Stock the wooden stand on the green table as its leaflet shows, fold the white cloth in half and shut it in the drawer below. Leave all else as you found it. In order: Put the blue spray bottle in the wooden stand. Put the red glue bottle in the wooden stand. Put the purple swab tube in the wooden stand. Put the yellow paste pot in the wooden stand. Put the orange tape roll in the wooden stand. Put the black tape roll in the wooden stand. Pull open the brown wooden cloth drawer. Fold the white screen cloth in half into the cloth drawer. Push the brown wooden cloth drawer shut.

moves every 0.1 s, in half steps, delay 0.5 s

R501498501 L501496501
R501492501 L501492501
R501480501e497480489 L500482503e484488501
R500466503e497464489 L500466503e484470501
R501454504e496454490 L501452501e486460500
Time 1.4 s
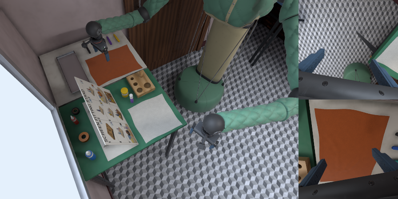C561 R424742471500600500428500569110e495733565 L567742326500600500427500569110e688699364

R503446503e493452487 L503444503e484460498
R501446501e493452487 L501446501e484460498
R501452501e495454486 L501452501e483460500
R501458501e497456489 L501458501e483462500
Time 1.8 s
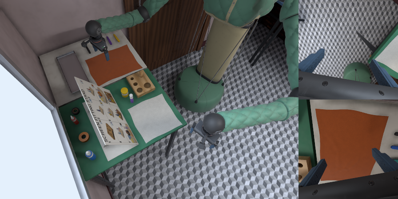C561 R424738470500600500427500569110e495729565 L567738326500600500427500569110e688695364

R501460501e497456489 L500458503e483462500
R501456501e496454487 L500456503e483462500
R500456503e496456487 L501454501e483462500
R500460503e497458489 L501458501e484464501
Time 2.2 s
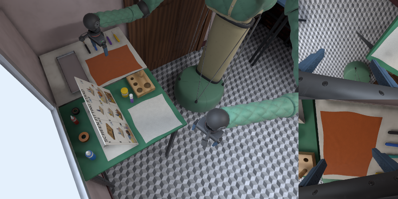C561 R424727471500600500427500569110e494720565 L567727326500600500427500569110e688686363

R503470503e499458490 L501468501e484466501
R501482501e499472490 L500484503e484480501
R501494501
L501498501
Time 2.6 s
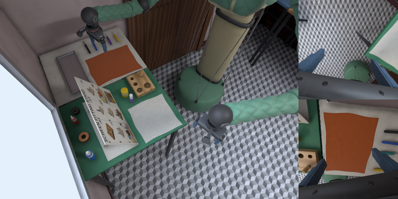C561 R424718470500600500427500569110e494711565 L567718326500600500427500569110e688677363

hold
hold
R506494500 L501490510500508503500
R509492497500502500500e492492491 L500484514500516506500
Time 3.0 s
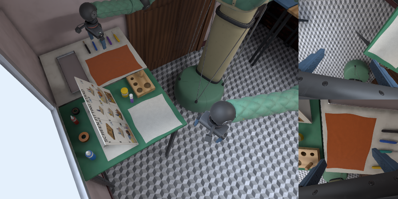C561 R424715471500600500427500569110e495706565 L567715326500600500427500569110e688671364

R511488495e487488493 L498480518500524506500
R513486493500502500500e486486494 L498478521501528507500
R517486489500504500500e485486493 L497476525500532508500
R520486486500504500500e485486493 L497476525501534510500
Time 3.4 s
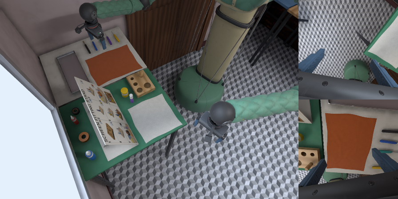C561 R424715470500600500427500569110e495706565 L567714326499600500429499570110e689671364

R524482485499504499500e483484491 L497476525501534510500
R526478483499506499500e482482493 L497474525501534510500
R527478482500506500500e480480491 L497474525500532508500
R529478481500506500500e480480488 L497474528500532508500
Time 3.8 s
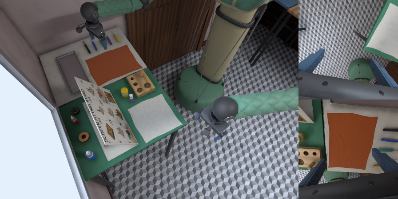C561 R427712468500600501429499570110e493704566 L566710331494600501445496584110e692670363

R529478481500506500500e480480488 L497476528503534509500
R530476479499506499500e480480486 L497476528503534509500
R529476478499506499500e482480484 L497474525501534510500
R529478481500504500500e482480484 L497474525501532510500
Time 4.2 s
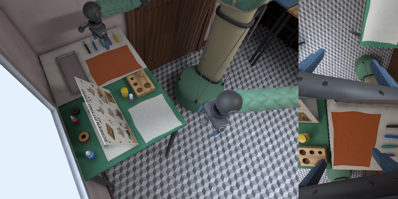C561 R432709464500600500432500573110e489700567 L565705336488599504469492595110e695668363

R529478481500504500500e482482484 L498476527500532508500
R529478481499506499500e482482481 L498476527500534508500
R529478481499506499500e483482480 L498474527501534510500
R529476481499506501500e485480479 L497474528503534509500
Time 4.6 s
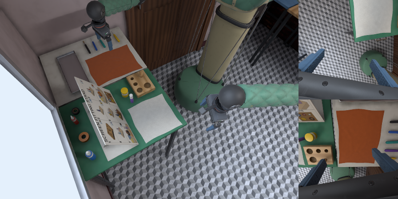C561 R439704459500600500435500576110e485696567 L564701341483598509495490599110e697666362

R530476479499506501500e483480477 L497474528501534507500
R530478479499506499500e485480476 L497474528500534508500
R529478481499506499500e486482474 L498476527501532510500
R527478482500506500500e486482474 L498476527501532510500
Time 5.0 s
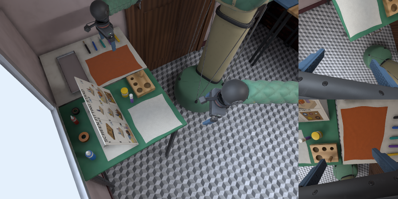C561 R445700454500600500438500579110e482692566 L564696347479597514521490597110e698665362

R527478482500504500500e485482473 L500476528501532510500
R527478482500504500500e486482474 L498472530503534509500
R524482485499506499500e489484474 L498474527501534507500
R519484488e492486477 L498476527500534508500
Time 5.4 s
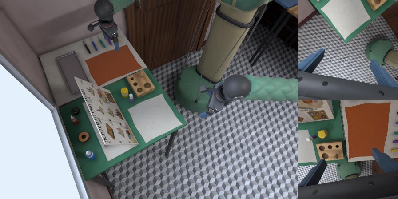C561 R451696449500600500442500582110e479688563 L563691352477595521546492588110e698663361

R516486490500502500500e493488479 L500476528501532510500
R514486492500502500500e493490479 L498476527500530508500
R513488493500504500500e492488483 L500480523500524506500
R510492496e490486487 L500482517501520504500
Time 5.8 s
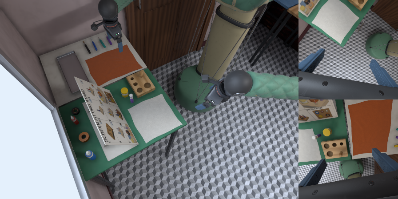C561 R457692444500600500446500584110e476685560 L562686358477593528568495573110e697663361

R506494500e493490490 L498488510
L500496506
L501498504500500500500
hold
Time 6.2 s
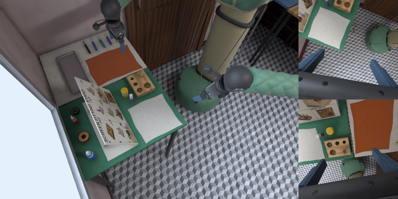C561 R460689442500600500447500585110e474682559 L562682363478592533583499556110e696662360

hold
hold
R501496504 L503496503
L501494504
R501496504 L501494504
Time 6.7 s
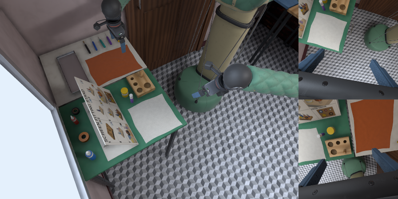C561 R460689442500600500448500585110e473681559 L562681364479591535585500552110e695662360

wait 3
B501501499
B503503499
B506504498
B508506496
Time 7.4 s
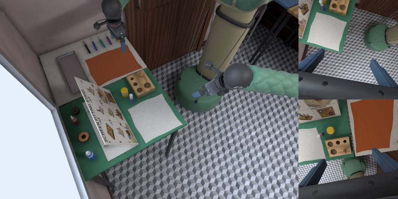C561 R461689442500600500448500585110e473681559 L562680364479591535585500553110e695662360

B510509495
B512510495
B514511494
B517513492
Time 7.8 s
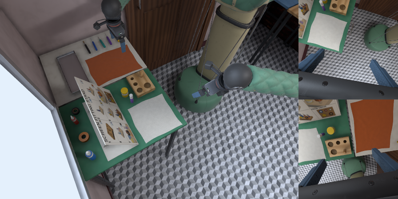C561 R460688441500600500448500585110e473681558 L561680363479591535585500552110e695662358

R501496504 B519515491
B520517491
B522518490
B524519489
